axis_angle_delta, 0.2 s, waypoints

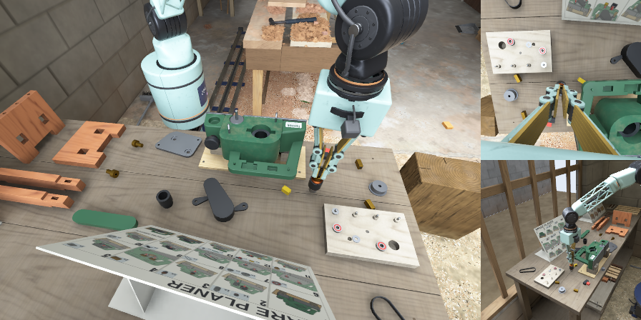R 661 -643 117, 0 0 -100, -98 17 0, 7. Camera 535 -1018 582, -13 62 -77, 99 16 -4

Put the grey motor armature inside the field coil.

position: -0.5 0.3 4.5; rotation: -0.06 -0.44 -0.89 1.1; gripper: 0.0
